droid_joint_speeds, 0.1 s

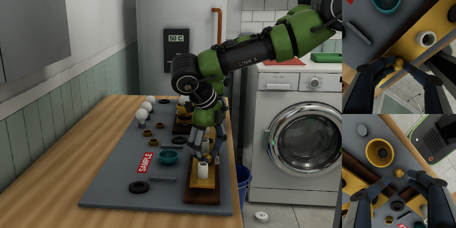R joints -23 -12 80 -43 -56 -97, 381 -161 63, 0 0 -100, -79 62 0, 36, tips 0 -27 145, 12 26 147, -12 26 146. L joints -2 1 70 27 -100 41, 385 164 76, 1 0 -100, -75 -67 -1, 16, tips 0 17 145, 12 -16 146, -12 -15 146. Torso joints 840. Base. Camera 373 971 470, 12 -94 -33, -99 -13 -1

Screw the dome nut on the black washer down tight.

[0.00, 0.00, 0.00, 0.00, 0.00, 0.00, 0.72, 0.000, 0.000, 0.000, 0.000, 0.000, 0.000, 0.000, 0.000, 0.000, -0.33, 0.17, -0.20, -1.02, -0.36, -1.58, 0.99, 0.000, 0.000, 0.000, 0.000, 0.000, 0.000, 0.000, 0.000, 0.000, 0.000, 0.000, 0.000, 0.00]
